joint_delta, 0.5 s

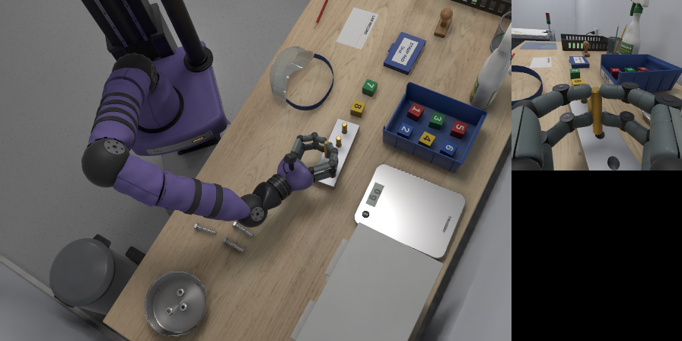R joints 12 58 53 106 54 52 -52, 384 423 88, -46 88 -13, 87 47 11, 7, tips 18 -12 130, 18 11 129, -18 11 129, -18 -11 130. Torso joints 491. Camera 895 292 1213, -41 -5 -91, 24 96 -16

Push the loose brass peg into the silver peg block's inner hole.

R484559493478522513516493t500507496i500489494m500488493r500513493
